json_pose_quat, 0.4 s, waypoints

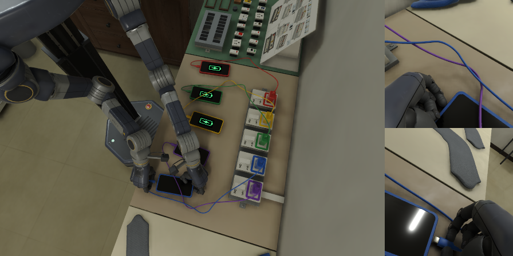R 476 -169 -4, 12 7 -99, 41 -91 -1, 1, tips 19 34 106, 20 56 107, 6 46 63, -10 43 56, -22 42 51. L 613 -77 4, -14 -44 -89, -99 -1 16, 21, tips 17 -22 106, 17 -72 108, 6 -44 74, -10 -40 66, -22 -39 59. Base. Camera 708 -115 920, -26 25 -93, 75 66 -4
{"right": {"position": [0.476, -0.169, -0.004], "rotation": [0.020, -0.976, -0.208, -0.066], "gripper": 0.001, "thumb": [0.019, 0.034, 0.106], "index": [0.020, 0.056, 0.107], "middle": [0.006, 0.046, 0.063], "ring": [-0.010, 0.043, 0.056], "little": [-0.022, 0.042, 0.051]}, "left": {"position": [0.613, -0.077, 0.004], "rotation": [0.211, 0.705, -0.670, 0.103], "gripper": 0.021, "thumb": [0.017, -0.022, 0.106], "index": [0.017, -0.072, 0.108], "middle": [0.006, -0.044, 0.074], "ring": [-0.010, -0.040, 0.066], "little": [-0.022, -0.039, 0.059]}, "base": [0.000, 0.000, 0.000]}

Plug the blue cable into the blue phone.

{"right": {"position": [0.478, -0.170, -0.004], "rotation": [0.020, -0.976, -0.208, -0.065], "gripper": 0.000, "thumb": [0.020, 0.045, 0.100], "index": [0.021, 0.046, 0.102], "ring": [-0.010, 0.044, 0.055], "little": [-0.022, 0.041, 0.051]}, "left": {"position": [0.609, -0.076, -0.009], "rotation": [0.210, 0.705, -0.670, 0.097], "gripper": 0.022, "thumb": [0.013, -0.020, 0.110], "index": [0.016, -0.072, 0.107], "middle": [0.006, -0.044, 0.075], "little": [-0.021, -0.039, 0.059]}, "base": [0.000, 0.000, 0.001]}
